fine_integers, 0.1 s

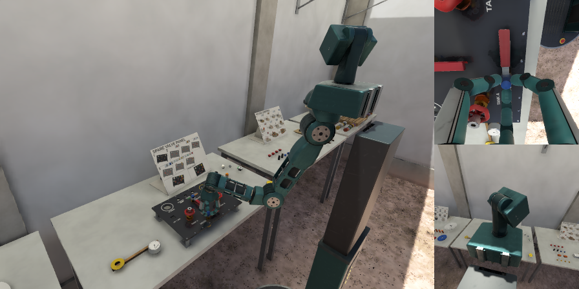R 433 207 102, 0 1 -100, -87 50 0, 19, tips 0 -19 151, 15 8 151, -15 9 151. Base. Camera -239 830 899, 65 -64 -42, -69 -72 4
43340,20702,10215,-15731,27125,58,1911,0,-1882,15070,1464,846,15149,-1545,892,15133,0,0,0

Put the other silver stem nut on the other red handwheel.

43341,20696,11507,-15756,27167,-57,2293,0,-1982,15170,1764,1045,15249,-1745,992,15233,0,-1,1
